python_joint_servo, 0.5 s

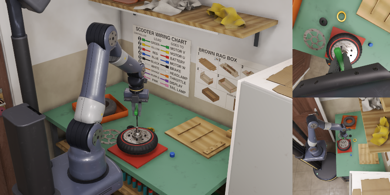R joints -18 30 97 0 53 -20, 445 130 189, 0 1 -100, 61 -79 0, 15. Torso joints 552. Base. Camera -595 -1011 1060, 62 64 -45, 72 -70 -1
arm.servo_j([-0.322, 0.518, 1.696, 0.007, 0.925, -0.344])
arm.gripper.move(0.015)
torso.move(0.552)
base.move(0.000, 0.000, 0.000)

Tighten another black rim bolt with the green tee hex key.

arm.servo_j([-0.318, 0.520, 1.690, 0.003, 0.927, -1.524])
arm.gripper.move(0.000)
